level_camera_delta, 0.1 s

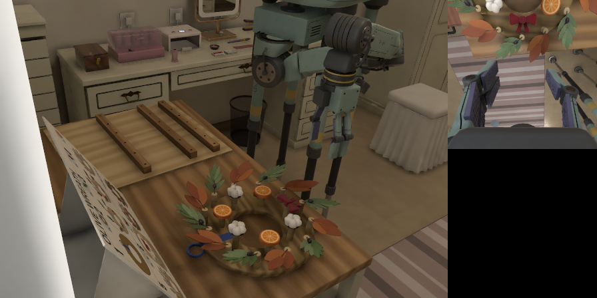R 253 456 791, 0 100 0, -45 0 89, 71. Base. Camera 672, 3 52 85, 100 -5 0

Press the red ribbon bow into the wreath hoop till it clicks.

R500500500500500500500 B500500500
